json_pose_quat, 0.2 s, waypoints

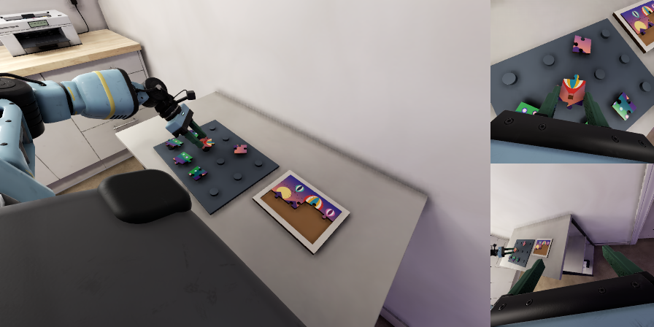R 360 -377 356, 62 46 -63, 31 -89 -34, 110. L 467 562 57, 39 -44 -81, -74 -67 1, 44. Base. Head 44 45. Camera 169 57 502, 51 49 -71, 70 -72 0
{"right": {"position": [0.360, -0.377, 0.356], "rotation": [0.223, -0.900, -0.082, -0.364], "gripper": 0.110}, "left": {"position": [0.467, 0.562, 0.057], "rotation": [0.127, 0.871, -0.384, 0.278], "gripper": 0.044}, "base": [0.000, 0.000, 0.000], "head": [0.769, 0.784]}

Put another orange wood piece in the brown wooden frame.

{"left": {"position": [0.470, 0.532, 0.066], "rotation": [0.119, 0.881, -0.360, 0.281], "gripper": 0.035}}
